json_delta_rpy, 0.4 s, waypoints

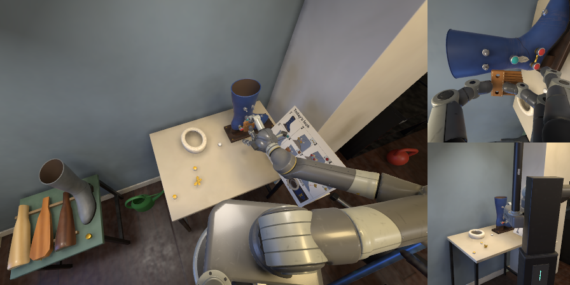R 572 39 261, 85 47 -24, -20 -14 -97, 18, tips 0 -24 158, 30 95 177, 0 17 160, -30 108 170. Base. Head 5 59. Camera 8 162 1001, 51 5 -86, 9 -100 0

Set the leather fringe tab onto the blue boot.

{"arm": {"position": {"x": 9.6, "y": -22.6, "z": 15.4}, "rotation": {"roll": 7.8, "pitch": -11.1, "yaw": -3.6}, "grip": 0.02, "thumb": {"thumb_x": 0.0, "thumb_y": 7.0, "thumb_z": -3.2}, "middle": {"middle_x": 0.0, "middle_y": -10.8, "middle_z": -5.1}, "ring": {"ring_x": 0.0, "ring_y": 0.2, "ring_z": 0.0}}, "base": {"forward": 0.2, "left": 0.0, "turn_left": 0.0}}
